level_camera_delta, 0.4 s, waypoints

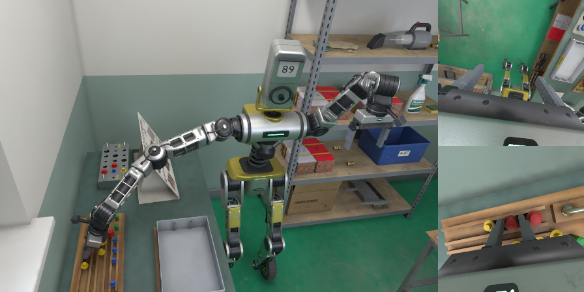R -436 1067 822, -43 90 -9, -20 0 98, 32. L 517 564 903, 0 100 0, -98 0 -21, 110. Base. Camera 1109, 4 56 83, 100 -7 0

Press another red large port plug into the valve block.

R500500500500500500468 L500500500 B501500500
